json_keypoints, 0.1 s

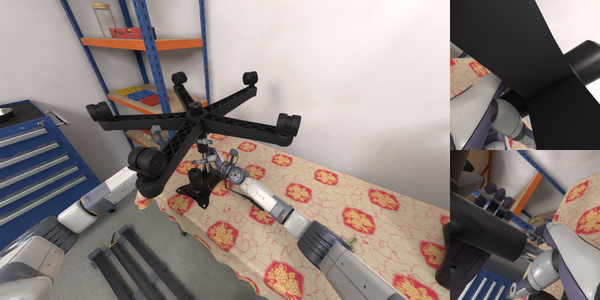R 646 209 882, -2 100 -1, 100 2 -6, 96, tips 15 -10 123, 21 104 125, 4 105 126, -13 105 122, -28 103 103. L 650 154 993, 31 -95 1, -95 -31 3, 96, tips 15 12 123, 21 -105 124, 4 -105 125, -12 -105 122, -28 -105 102. Base. Head 8 38. Camera 135 12 1325, 78 11 -62, 14 -99 0
{"right": {"points": [648.9, 88.7, 883.7, 588.5, 207.5, 885.7, 704.3, 209.8, 879.2], "thumb": [14.7, -9.8, 123.3], "index": [20.9, 103.9, 124.8], "middle": [4.3, 104.9, 125.9], "ring": [-12.7, 105.4, 122.0], "little": [-27.6, 103.1, 102.9]}, "left": {"points": [613.0, 267.7, 991.7, 594.9, 135.7, 994.9, 705.2, 171.4, 991.0], "thumb": [15.3, 11.5, 123.2], "index": [21.1, -105.3, 124.4], "middle": [4.3, -104.5, 125.4], "ring": [-12.3, -105.4, 121.7], "little": [-27.7, -105.2, 101.7]}, "base": [0.0, 0.0, 0.000], "head": [0.139, 0.663]}

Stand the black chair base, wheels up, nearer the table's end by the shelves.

{"right": {"points": [651.2, 87.0, 882.8, 590.7, 205.7, 884.7, 706.5, 208.1, 878.3], "thumb": [14.8, -11.5, 123.2], "index": [21.4, 105.6, 124.9], "middle": [4.4, 106.5, 125.8], "ring": [-12.8, 106.1, 121.7], "little": [-27.9, 103.7, 102.9]}, "left": {"points": [613.9, 268.8, 990.7, 595.8, 136.8, 993.9, 706.1, 172.6, 990.0], "thumb": [15.4, 12.4, 123.0], "index": [21.0, -105.2, 124.6], "middle": [4.4, -105.7, 125.0], "ring": [-12.7, -106.6, 121.4], "little": [-28.1, -105.0, 102.0]}, "base": [-0.1, -0.1, 0.000], "head": [0.141, 0.664]}
